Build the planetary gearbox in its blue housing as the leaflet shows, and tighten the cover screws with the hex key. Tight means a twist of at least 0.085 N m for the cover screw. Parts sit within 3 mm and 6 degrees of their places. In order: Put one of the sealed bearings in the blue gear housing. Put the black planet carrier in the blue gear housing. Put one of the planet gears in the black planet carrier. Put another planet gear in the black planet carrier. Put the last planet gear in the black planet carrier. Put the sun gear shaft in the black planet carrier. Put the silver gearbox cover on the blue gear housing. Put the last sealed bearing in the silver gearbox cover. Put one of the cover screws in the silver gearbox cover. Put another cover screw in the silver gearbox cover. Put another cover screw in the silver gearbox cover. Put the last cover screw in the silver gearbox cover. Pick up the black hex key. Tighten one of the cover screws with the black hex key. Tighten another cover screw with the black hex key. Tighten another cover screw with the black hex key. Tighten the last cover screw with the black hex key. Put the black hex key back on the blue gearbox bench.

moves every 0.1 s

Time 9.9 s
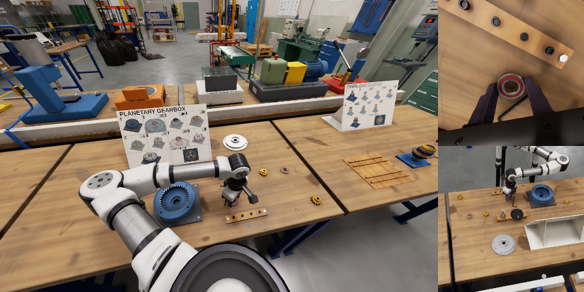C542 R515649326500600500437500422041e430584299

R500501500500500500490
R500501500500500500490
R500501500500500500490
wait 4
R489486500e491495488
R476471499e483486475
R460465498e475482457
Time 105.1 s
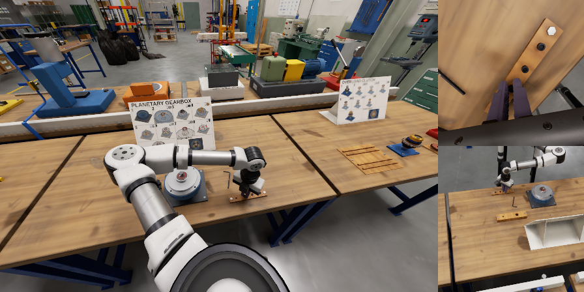C542 R528645332500600500584500445009e441573313

R484467505
R468469509
R452475513
R443481515e466497455
R439484517
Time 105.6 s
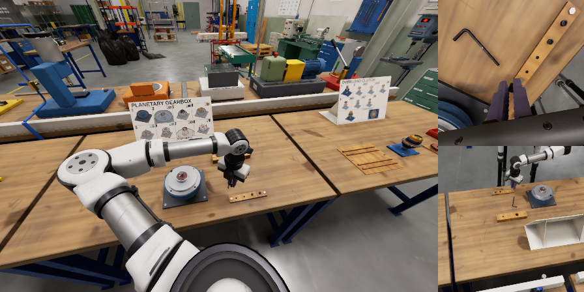C542 R510631337500600500584499445009e429567297

R439485518
R439486521
R441486524
R446488531
R453492536
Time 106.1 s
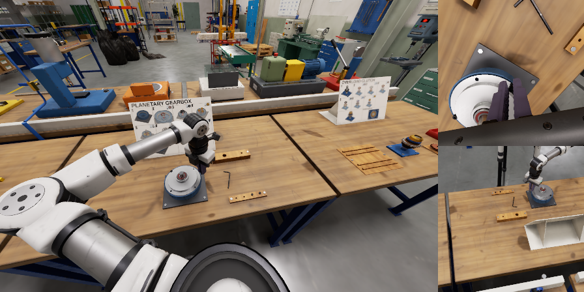C542 R480624349501600499584499445009e420566281

R468506529
R484519518
R495518508
R499509503
hold
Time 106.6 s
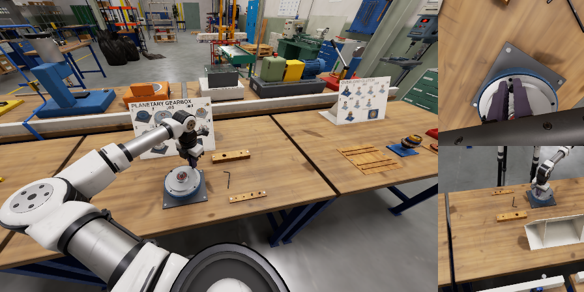C542 R470627357500600500583499445009e420568283

hold
R499501500
R499496500501499500500
R500495500505500499500
R502497500509500497500
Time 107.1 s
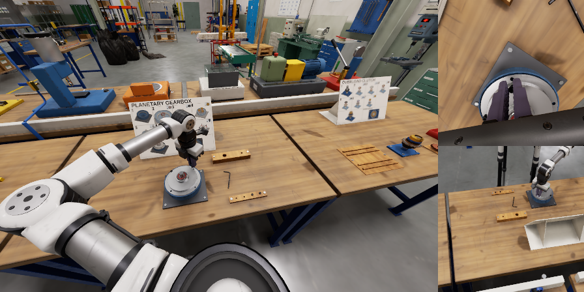C542 R470626357501600502584500445009e420568280

R503500501510500496500
R502501502509500495500
R501504502
R500505501
R501504500
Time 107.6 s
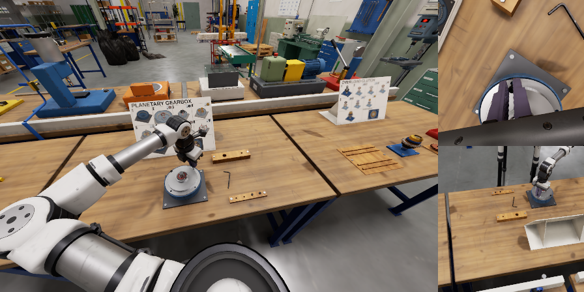C542 R471627358507599514584502445009e417572274

hold
hold
hold
R500501500
R500502501
R501503501
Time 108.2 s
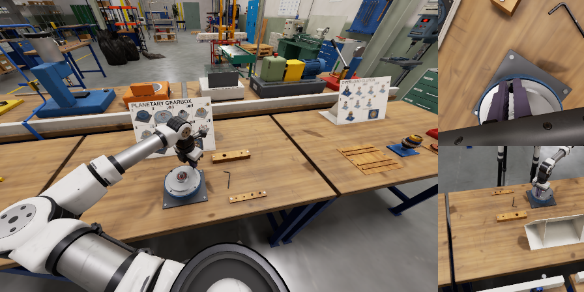C542 R471628358506599514584502445009e417572274

R501504500
R500505500
R500505500
R500505500
R500506500
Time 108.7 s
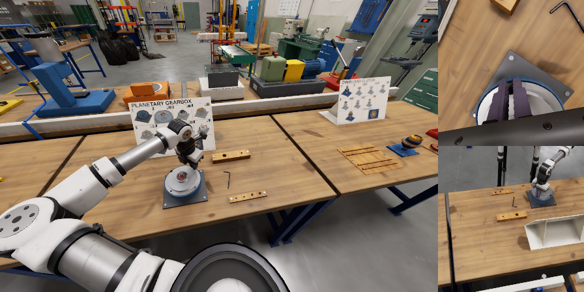C542 R471631358506599514584502445009e417573275

R500505499
hold
R500500500
R500499500
hold
hold
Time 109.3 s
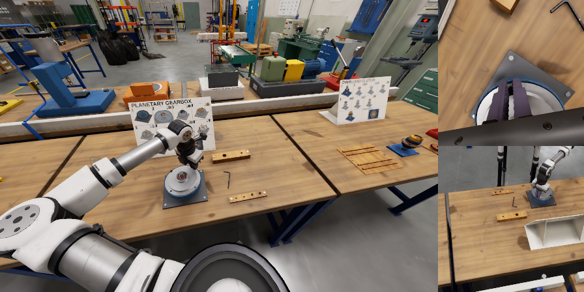C542 R471631358506599514584502445009e417574275

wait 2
R500500500500500500510
R500499500501500500508
hold
R500499500500500500500
R500500500
hold
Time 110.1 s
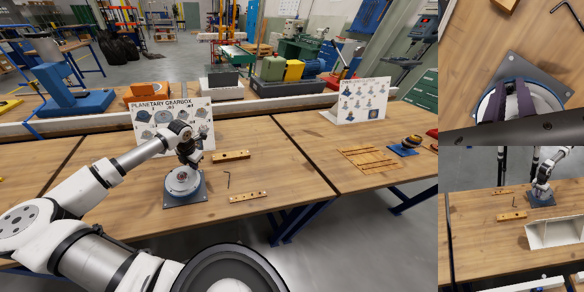C542 R471631358506599514584503445017e417573274

hold
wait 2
R500492500
R502485499500500500504
R516484493499500501500
R533489487498500501500
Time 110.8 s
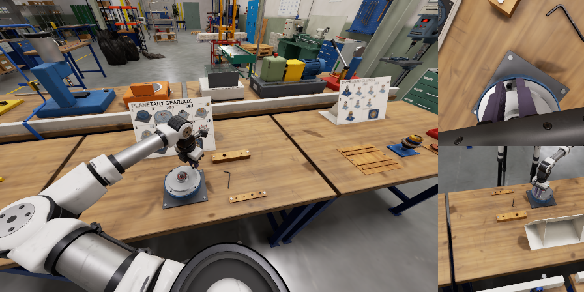C542 R474626357506599514584503445021e418571275

R546500481497500501500
R553509478496500501500
R556515477496500502500
R556516477496500502500
R556516476496500501500
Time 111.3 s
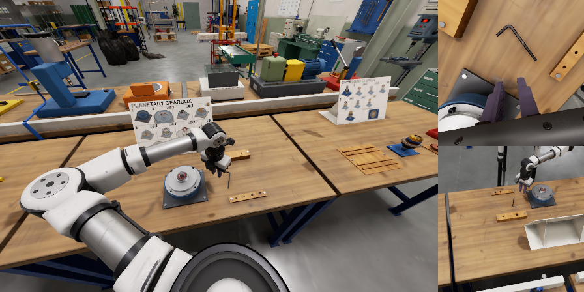C542 R500631346503600508584502445021e425568290

R556516476496500501500
R556517476496500501500e532508545
R556517477497500501500e536510545
R551515479497500501500
R543512482497500501500
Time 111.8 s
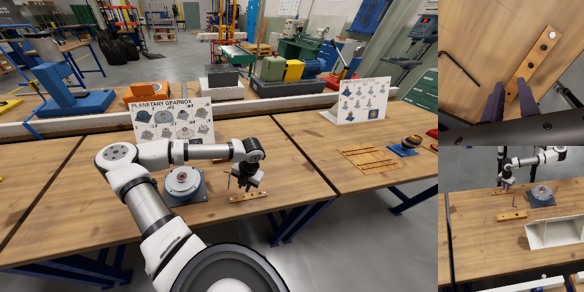C542 R529639334500600502584501445021e441571313

R525507489
hold
hold
hold
R501506500
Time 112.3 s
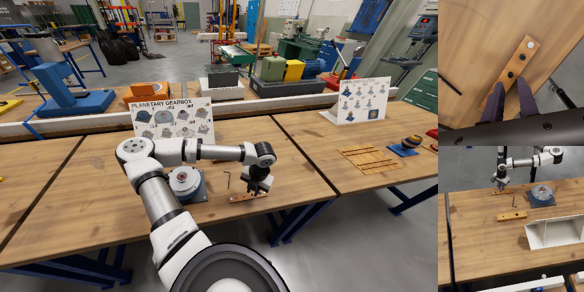C542 R535641332500600500584500446021e447572318

R501513500
R500516500
R500514500500501500479
R501509500
R500504500500500500500
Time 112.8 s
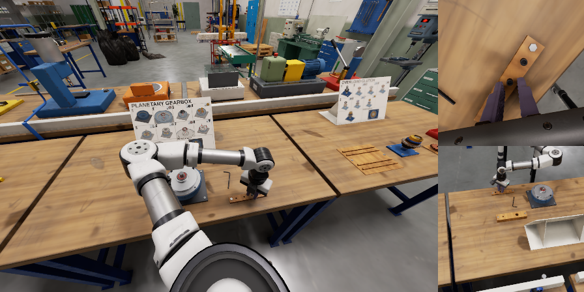C542 R536647332500600500583500445021e447575318

hold
hold
hold
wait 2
R500487500
R498473499
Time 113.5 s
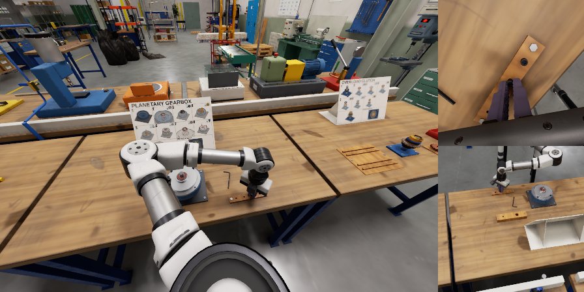C542 R535646332500600500584500445009e447574318

R486468494
R471472489
R456479483
R448484479e455494447
R443488479e454499437
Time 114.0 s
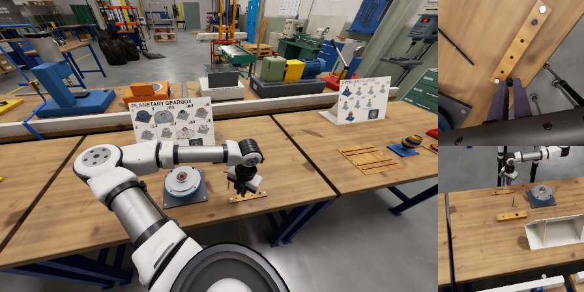C542 R519633325500600501584500445009e432567302

R442489481e458501431
R441490486
R440490491
R438490498
R439490503
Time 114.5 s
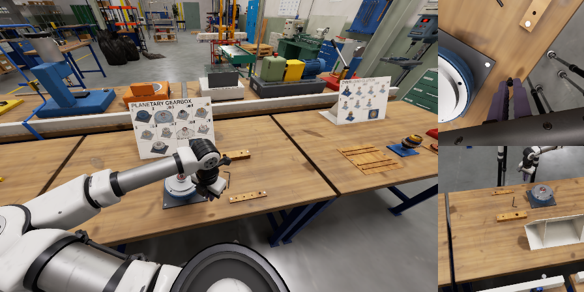C542 R488627319500600500584500445009e415567265

R439490510
R440491514
R441493516
R444497516
R458507513
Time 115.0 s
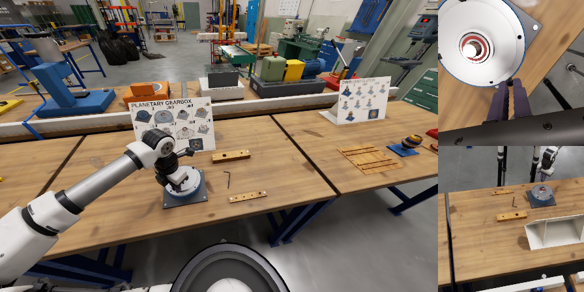C542 R458623325501600500584499445009e414569246

R474516509e498513494
R489515504
R497508502
hold
hold
